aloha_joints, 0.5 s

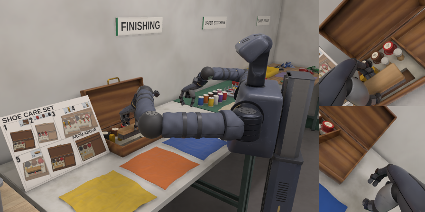R joints 100 90 -87 141 -114 84 -111, 397 -343 156, 0 0 -100, 95 -30 0, 38, tips 15 20 124, 23 73 126, 6 73 125, -10 40 66, -21 39 59. L joints 90 26 -86 95 62 -69 51, 596 16 123, -1 0 -100, -93 38 1, 38, tips 15 -19 124, 24 -72 126, 6 -72 125, -10 -43 56, -22 -42 51. Torso joints 599. Base. Camera 85 1201 680, 28 -90 -33, -95 -31 3
[1.567, 0.450, -1.508, 1.651, 1.090, -1.203, 0.894, 0.40, 0.015, -0.019, 0.124, 0.024, -0.072, 0.126, 0.006, -0.072, 0.125, -0.010, -0.043, 0.056, -0.022, -0.042, 0.051, 1.752, 1.573, -1.527, 2.469, -1.997, 1.473, -1.937, 0.40, 0.015, 0.020, 0.124, 0.023, 0.073, 0.126, 0.006, 0.073, 0.125, -0.010, 0.040, 0.066, -0.021, 0.039, 0.059, 0.599, 0.000, 0.000, 0.000]

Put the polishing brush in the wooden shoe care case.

[1.515, 0.380, -1.540, 1.615, 1.013, -1.173, 0.951, 0.25, 0.017, -0.042, 0.119, 0.023, -0.061, 0.123, 0.006, -0.061, 0.121, -0.010, -0.043, 0.056, -0.021, -0.041, 0.052, 1.761, 1.644, -1.512, 2.510, -1.970, 1.481, -1.966, 0.40, 0.015, 0.020, 0.124, 0.023, 0.073, 0.126, 0.006, 0.073, 0.125, -0.010, 0.041, 0.066, -0.021, 0.039, 0.059, 0.599, 0.000, 0.000, 0.000]
